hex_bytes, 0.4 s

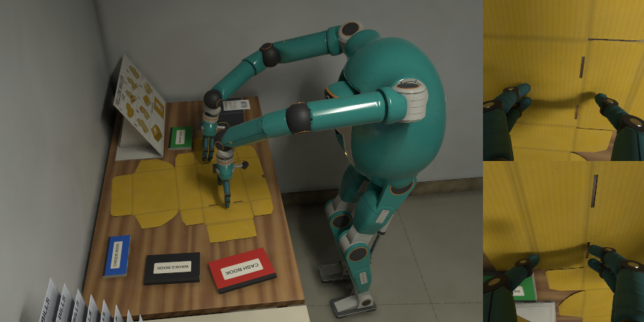R -175 1207 1596, -19 98 -6, 17 -3 -99, 74, tips 0 -46 146, 12 46 146, -12 46 146. L -90 1205 1345, -4 100 3, 16 4 -99, 98, tips 0 58 146, 12 -58 146, -12 -57 146. Base. Camera 1238, -2 62 78, 100 3 0

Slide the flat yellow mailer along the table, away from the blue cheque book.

80F7F77F882382B7FB66B8007F18008008008008008008008075B38477AC8827EE343800800800800800800800800800800800800
